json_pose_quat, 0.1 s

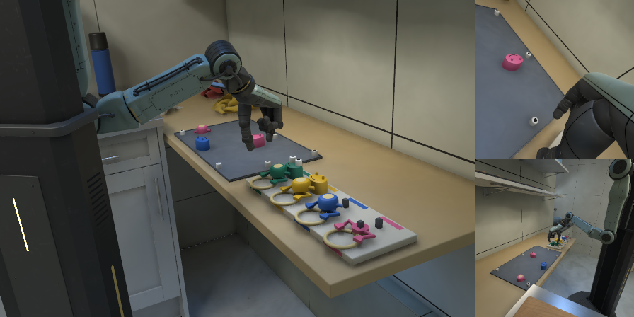R 334 -320 100, 0 -2 -100, 90 -44 1, 35, tips 20 19 148, 20 93 150, 8 53 89, -13 49 80. Base. Camera -778 -619 493, 89 29 -36, 28 -96 -8
{"arm": {"position": [0.334, -0.320, 0.100], "rotation": [0.008, 0.849, 0.528, -0.002], "gripper": 0.035, "thumb": [0.020, 0.019, 0.148], "index": [0.020, 0.093, 0.150], "middle": [0.008, 0.053, 0.089], "ring": [-0.013, 0.049, 0.080]}, "base": [0.000, 0.000, 0.000]}

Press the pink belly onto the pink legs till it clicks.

{"arm": {"position": [0.375, -0.284, 0.100], "rotation": [0.007, 0.805, 0.593, 0.003], "middle": [0.007, 0.052, 0.089]}}
